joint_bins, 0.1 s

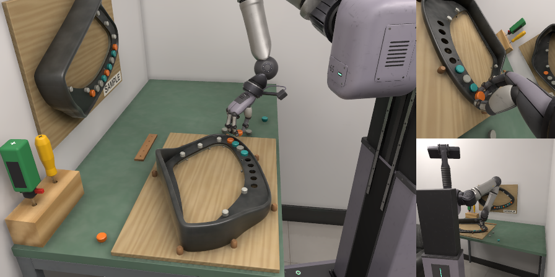R joints 131 41 -17 144 -33 45 -38, 299 -203 63, 0 0 -100, 93 37 0, 15, tips 13 24 104, 20 51 105, 5 51 105, -8 36 47. Torso joints 806. Base. Camera 516 745 583, -11 -86 -49, -99 14 -1

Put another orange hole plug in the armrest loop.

125 125 132 127 122 123 125 1 128 128 128 128 128 128 128 128 128 128 128 128 128 128 128 128
